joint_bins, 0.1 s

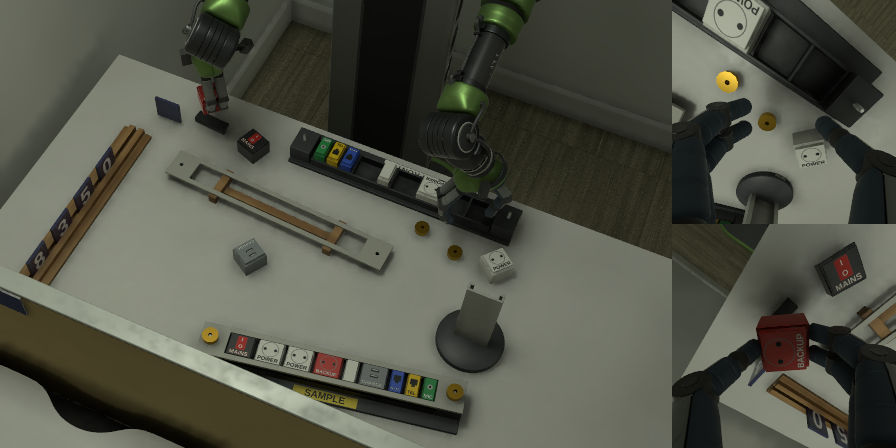R joints 2 -23 99 -26 -109 -41, 221 -273 115, -5 -1 -100, 80 60 -4, 40, tips 0 -28 145, 12 29 146, -12 28 147. L joints -7 -16 88 -34 -94 -56, 304 251 82, 0 -1 -100, -37 93 -1, 59, tips 0 39 146, 12 -38 147, -12 -38 147. Torso joints 825. Base. Camera 1329 262 1543, -53 -13 -84, -30 95 4

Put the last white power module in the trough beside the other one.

98 129 127 129 127 132 50 128 128 128 128 128 128 128 128 128 138 133 123 138 119 146 121 128 128 128 128 128 128 128 128 128 128 128 128 128
